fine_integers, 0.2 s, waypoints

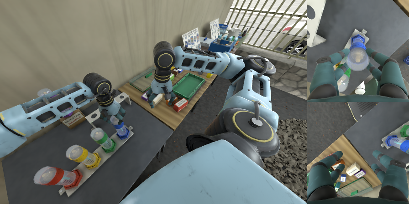R 341 -280 264, 0 0 -100, 44 90 0, 68, tips 18 -42 131, 19 42 131, -19 42 131, -19 -42 131. L 443 -77 188, 0 0 -100, -73 -68 0, 34, tips 20 25 130, 19 -25 131, -19 -26 130, -19 25 130. Base. Camera 113 -52 633, 51 -41 -76, -63 -78 0
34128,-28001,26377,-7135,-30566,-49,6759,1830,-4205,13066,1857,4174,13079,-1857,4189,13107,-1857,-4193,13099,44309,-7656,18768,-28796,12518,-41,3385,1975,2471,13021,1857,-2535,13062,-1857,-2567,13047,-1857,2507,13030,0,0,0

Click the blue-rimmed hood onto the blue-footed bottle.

34171,-28001,26356,-7138,-30562,-48,6772,1841,-4285,13052,1857,4269,13065,-1857,4252,13092,-1857,-4292,13083,44325,-7554,18208,-27788,14617,-21,3978,1975,2871,13021,1857,-2935,13062,-1857,-2967,13047,-1857,2907,13030,-1,3,-2
